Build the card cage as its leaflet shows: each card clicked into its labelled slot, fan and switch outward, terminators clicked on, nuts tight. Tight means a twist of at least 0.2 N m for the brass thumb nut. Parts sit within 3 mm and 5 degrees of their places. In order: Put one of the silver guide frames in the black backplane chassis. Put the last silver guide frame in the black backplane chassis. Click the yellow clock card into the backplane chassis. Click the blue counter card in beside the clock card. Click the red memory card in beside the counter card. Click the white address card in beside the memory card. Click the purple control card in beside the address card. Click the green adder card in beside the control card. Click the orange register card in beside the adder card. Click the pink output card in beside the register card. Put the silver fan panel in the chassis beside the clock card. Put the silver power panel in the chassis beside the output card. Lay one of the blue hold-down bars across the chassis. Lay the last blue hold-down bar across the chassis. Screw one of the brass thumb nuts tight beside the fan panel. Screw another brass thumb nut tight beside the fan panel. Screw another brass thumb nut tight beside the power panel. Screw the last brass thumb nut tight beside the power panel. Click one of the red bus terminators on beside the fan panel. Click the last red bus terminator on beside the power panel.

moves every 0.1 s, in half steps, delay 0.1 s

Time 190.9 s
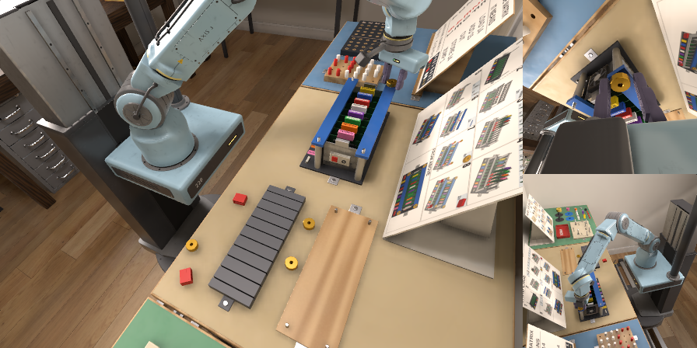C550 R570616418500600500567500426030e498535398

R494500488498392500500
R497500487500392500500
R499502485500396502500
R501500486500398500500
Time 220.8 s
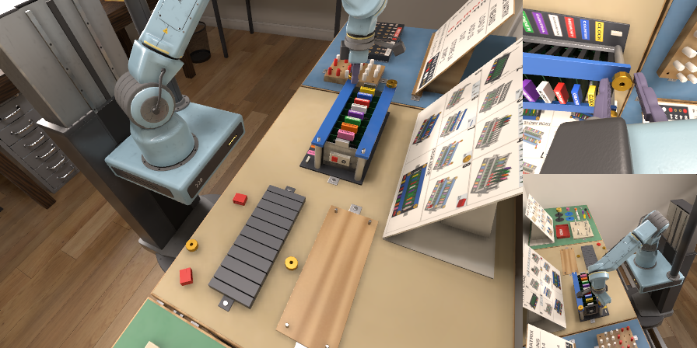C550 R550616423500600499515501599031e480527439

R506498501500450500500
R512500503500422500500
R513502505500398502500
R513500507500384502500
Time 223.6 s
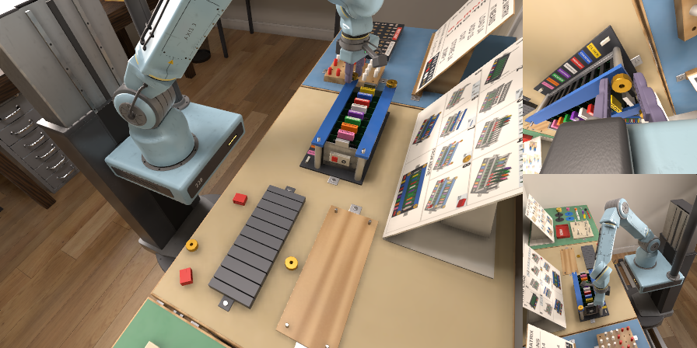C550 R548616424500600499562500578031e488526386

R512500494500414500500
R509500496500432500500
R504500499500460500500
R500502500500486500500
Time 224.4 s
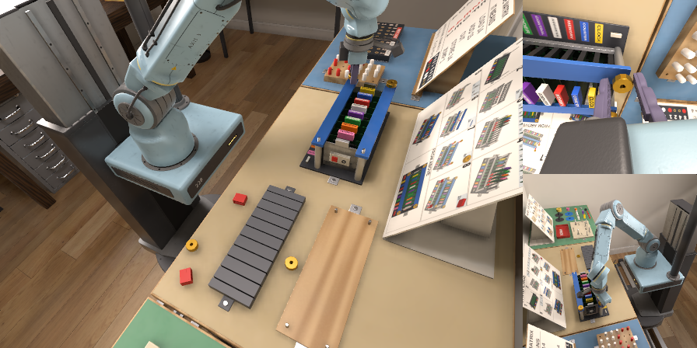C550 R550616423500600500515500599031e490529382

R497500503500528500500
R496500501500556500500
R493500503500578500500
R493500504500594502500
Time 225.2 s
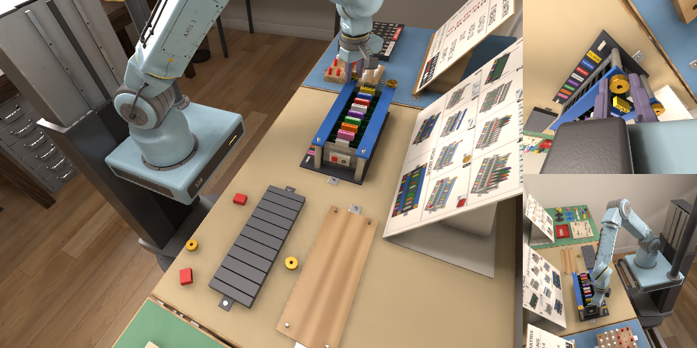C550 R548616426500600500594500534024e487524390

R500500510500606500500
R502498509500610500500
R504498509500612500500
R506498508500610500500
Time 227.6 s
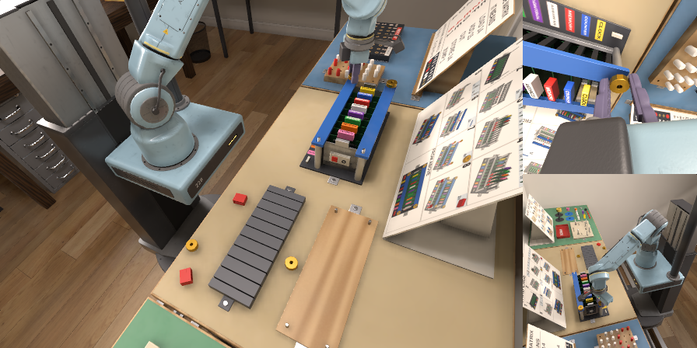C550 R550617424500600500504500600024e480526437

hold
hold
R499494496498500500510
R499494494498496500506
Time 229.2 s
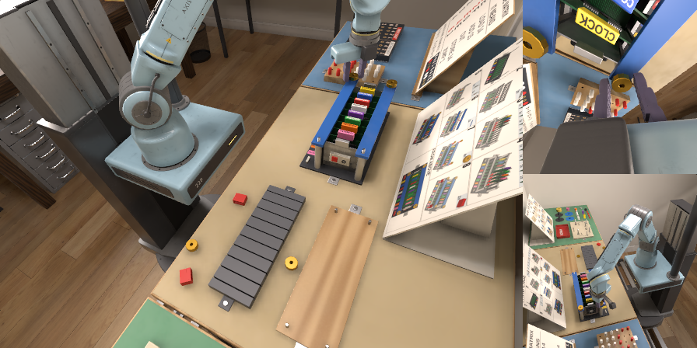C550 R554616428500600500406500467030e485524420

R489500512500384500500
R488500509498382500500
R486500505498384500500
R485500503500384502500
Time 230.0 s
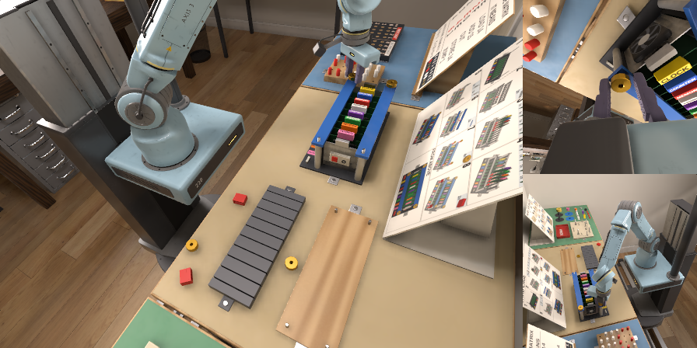C550 R549616430500600500553500415031e485522405

R493500488500390500500
R495500486500388500500
R497500487500390500500
R499502487500392500500
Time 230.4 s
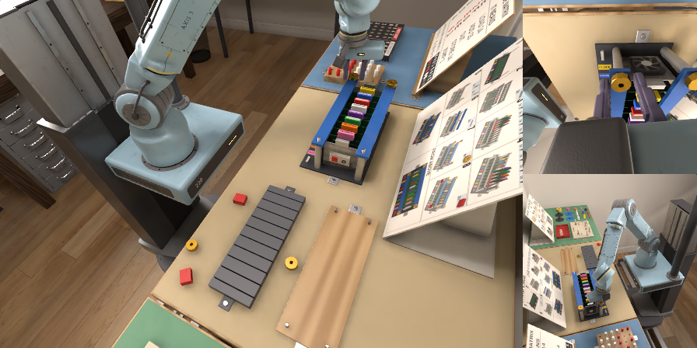C550 R547616427500600500600500493031e486523395

R501502486500394500500
R503500486500392500500
R507500487500394500500
R511500490500396500500
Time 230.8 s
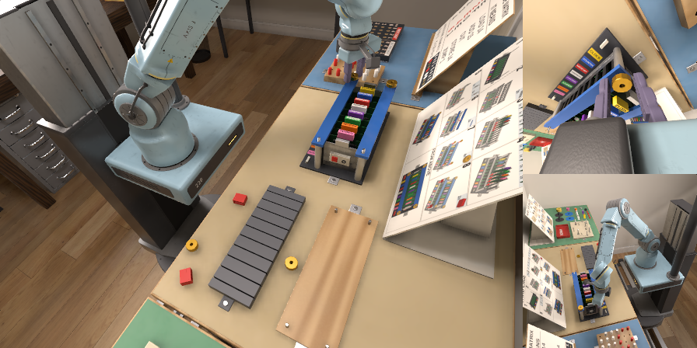C550 R548616424500600500574500567031e488525387

R512500493500400500500
R510500494500416500500
R507500496500436500500
R504500499500466500500
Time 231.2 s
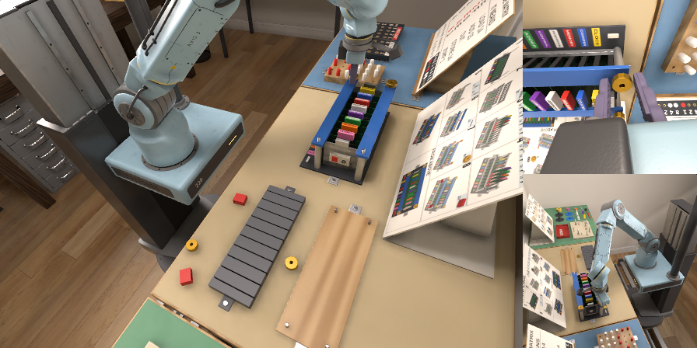C550 R550616423500600500525500597031e490528383

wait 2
R500500500500500500500
hold
R500500500500500500469
R500500502
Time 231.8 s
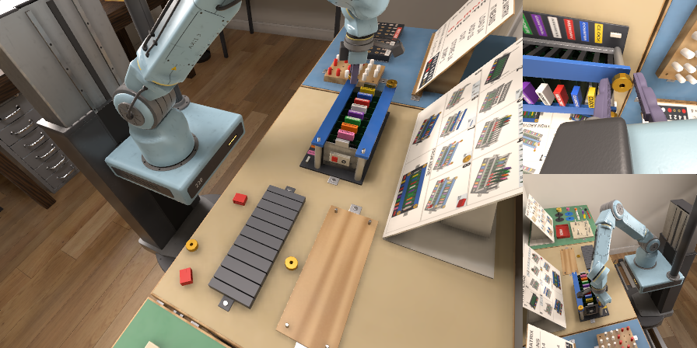C550 R550616423500600500515500599030e490529382

R499500506500506500500
R498500501500530500500
R493500503500558500500
R493500504500582500500
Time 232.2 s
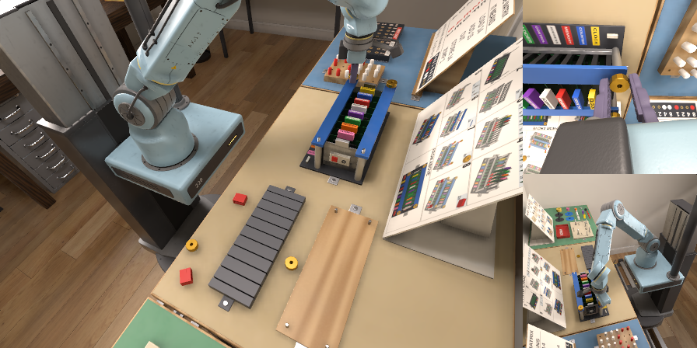C550 R550616424500600500530500595024e490528383

R491500504500596500500
R492500506502602500500
R494500509502604500500e492488525
R496500509500608500500e492490527
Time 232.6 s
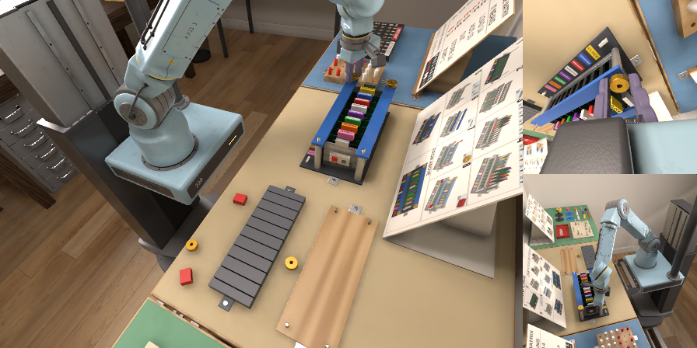C550 R548616426500600500591500542024e488524390

R498500510500606500500
R500500510500608500500
R504500511500610500500
R506500510500614500500
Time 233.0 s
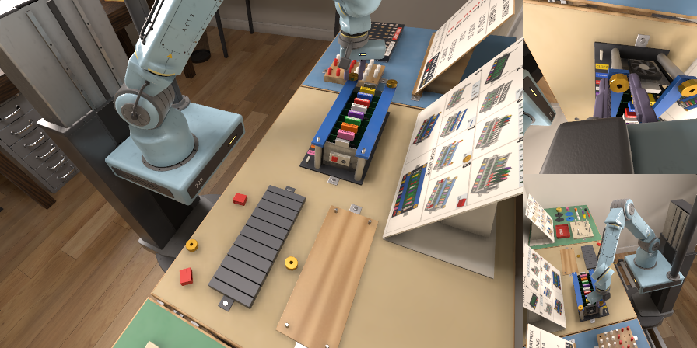C550 R548616428500600500596500473024e486523395

R506500508500610500500
R509500506500610500500
R511498505500610500500
R512498503500612500500
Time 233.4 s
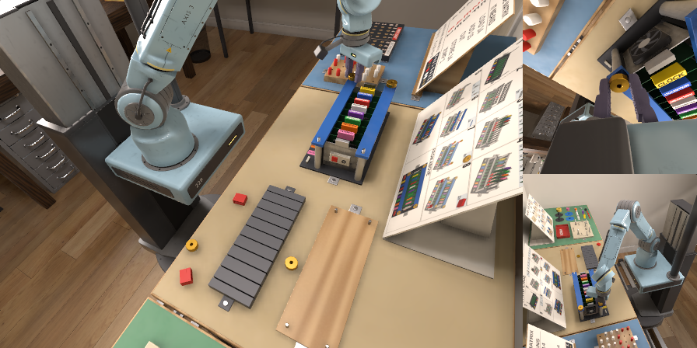C550 R550616430500600500534500406024e485522406

R513498499500616500500
R511498496500614500500
R512498494500618500500
R510498492500618500500
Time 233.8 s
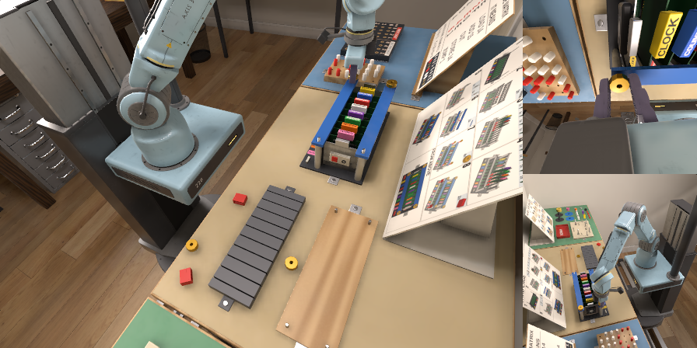C550 R552616430500600500459500409024e485522412

R509498490502618499500
R507498489500614498500
R503498486500616500500
R501498486500616498500
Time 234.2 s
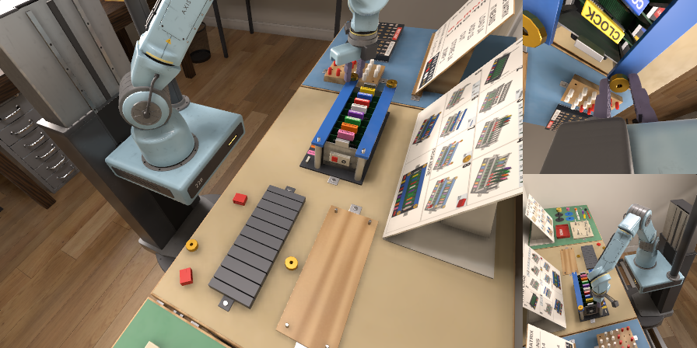C550 R554616428500600500403500475024e484523419

R499498487500616498500
R495498486500618498500
R493496488500618498500
R492496490500618498500
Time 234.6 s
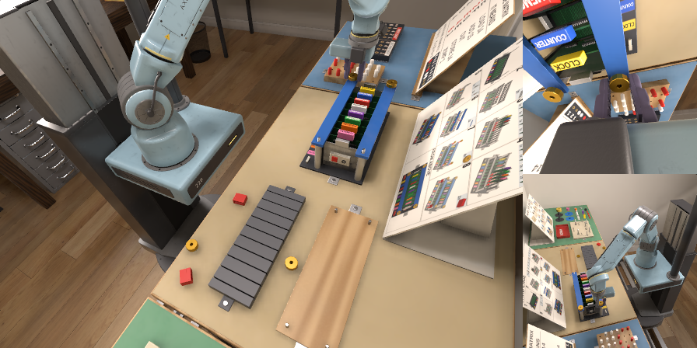C550 R553617425500600500427500569024e482525428

R489496493500616498500
R489496495500612498500
R490496498500594498500e489504528
R492496498500566498500
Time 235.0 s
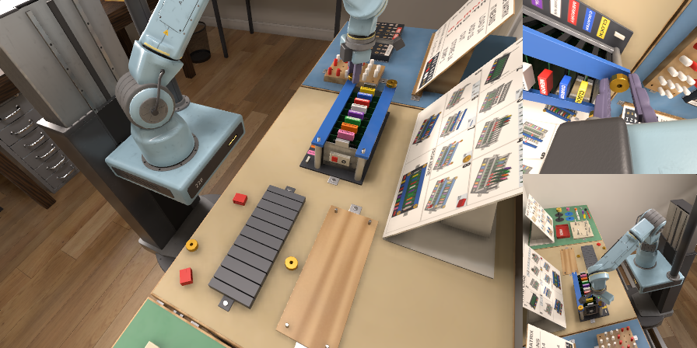C550 R551617424500600500492500600024e480526435

R496496499500534500500
R498496500500512500500
hold
hold
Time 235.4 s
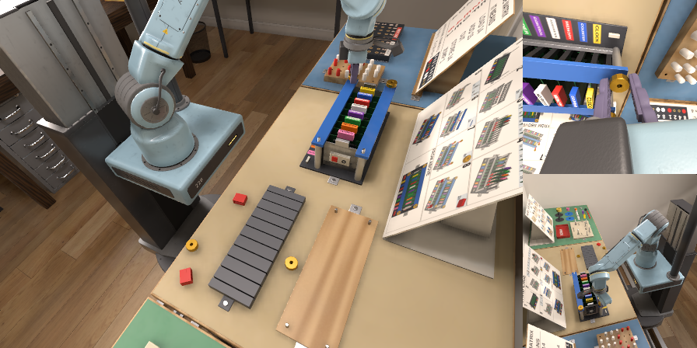C550 R550617425500600500515500599024e479527438

R501496496500500500510
R499496494500494500506
R503498495500472500500
R506502499500444500500
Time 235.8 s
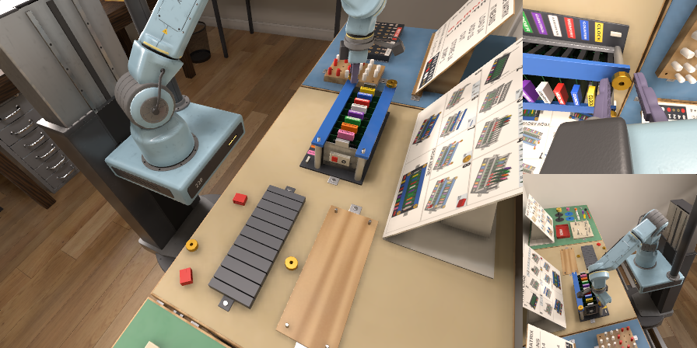C550 R550616424500600500507500600030e480526436

R512502503500414502500
R513500505498394501500
R513500507500384500500
R510500511500382500500
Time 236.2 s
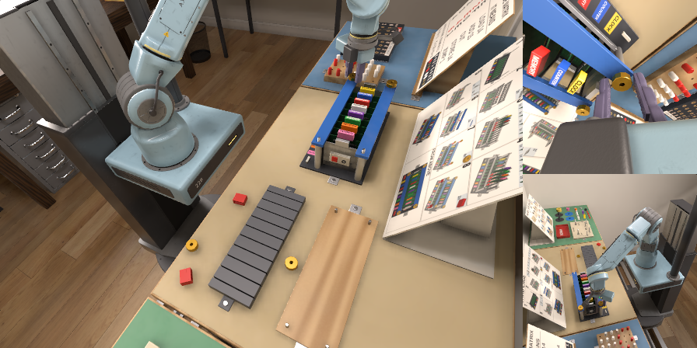C550 R553616425500600500437500577030e482525429

R509500512500384502500
R507500514500382502500
R503500513500384500500
R499500514500384500500
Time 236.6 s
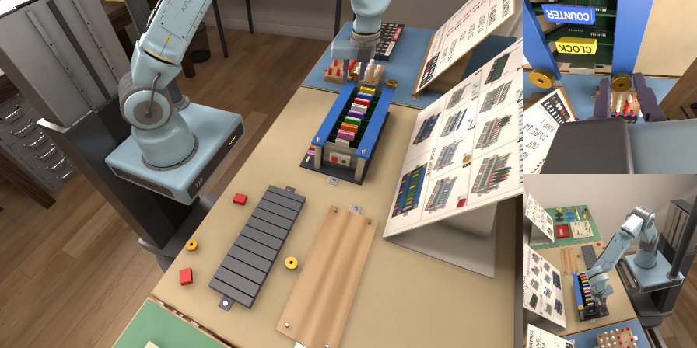C550 R554616427500600500401500510030e484524423

R496500516500384502500
R492500515500382500500
R489500512500382500500
R488500509498386500500
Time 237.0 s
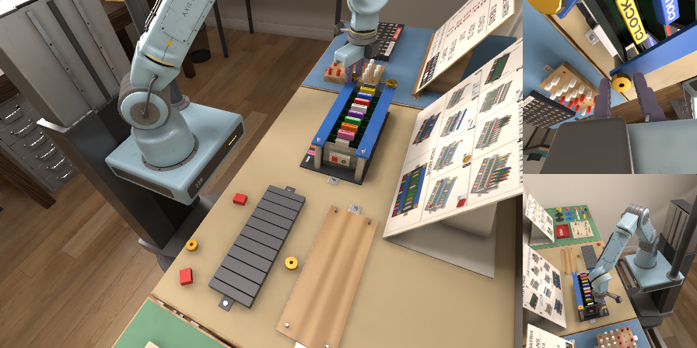C550 R553616430500600500437500422030e485523414

R486502505498382500500
R485500503500384500500
R486500499500384502500
R484500496498384500500
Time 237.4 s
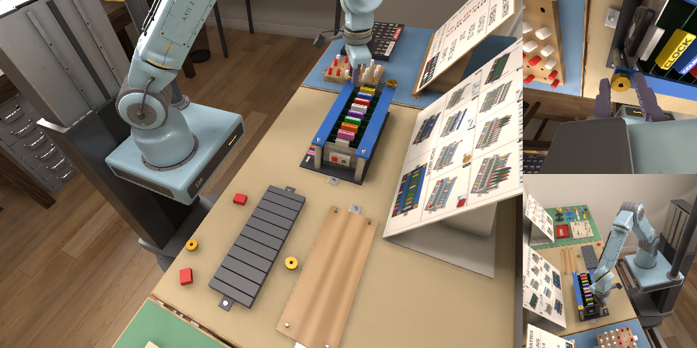C550 R550616431500600500521500402030e485522407

R485500492500384500500
R488500491500390500500
R492502490500390500500
R494500488500390500500
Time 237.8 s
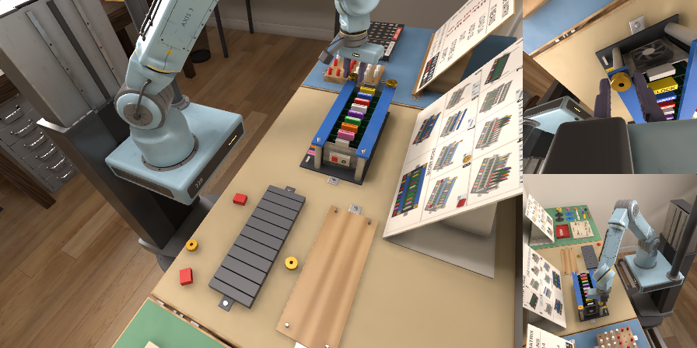C550 R547616429500600500583500443030e485522401

R497500485500390500500
R499500485500394500500
R501500486500394500500
R505500487500394500500
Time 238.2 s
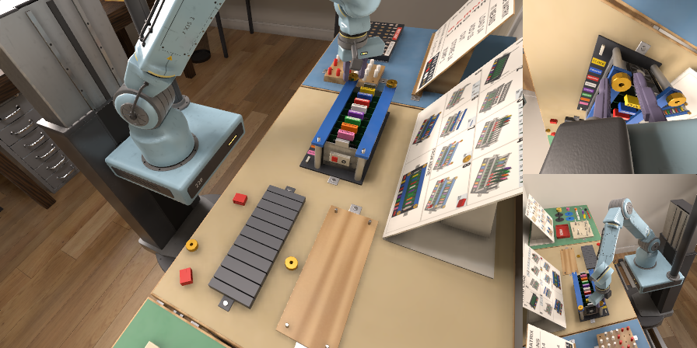C550 R547616426500600500597500523030e486523392

R509500490500394500500
R509502490500396500500
R510500492500402500500
R510500494500414500500
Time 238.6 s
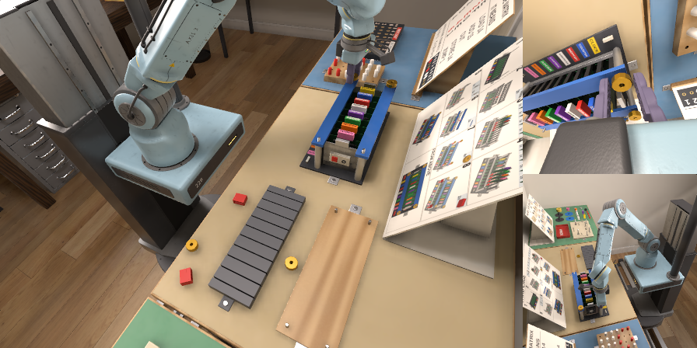C550 R549616423500600500552500585030e489526385

R509500498500436500500
R504500499500466500500
R502500500500490500500
R500500500
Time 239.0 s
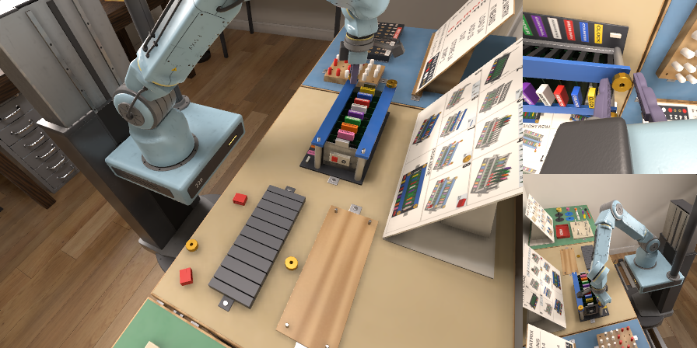C550 R550616423500600500515500599030e491529381

hold
R500500500500500500469
R500500502
R501500506500506500500
R498500501500530500500
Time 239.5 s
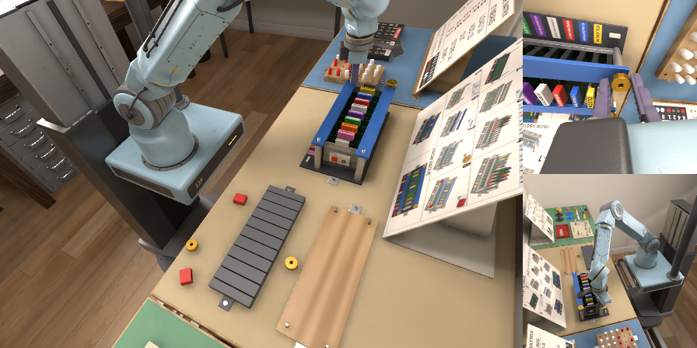C550 R550616424500600500515500599025e491529382

R493500503500558500500
R493500504500582500500
R493500504500596500500
R492500506500600500500
